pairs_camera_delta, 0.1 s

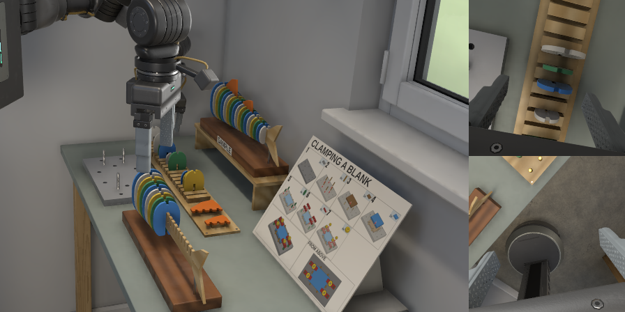R -125 -8 1067, -7 93 37, -19 35 -92, 110. L -225 -87 2115, -17 79 58, 92 -8 38, 81. Base. Camera 835, 7 -93 -37

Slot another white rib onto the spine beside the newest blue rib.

R: position x=+0 y=+0 z=+0 | L: position x=-4 y=-9 z=+41 rotation rx=+0.2 ry=+0.1 rz=-0.2 | base forward=+0 left=+0 turn_left=+0.0
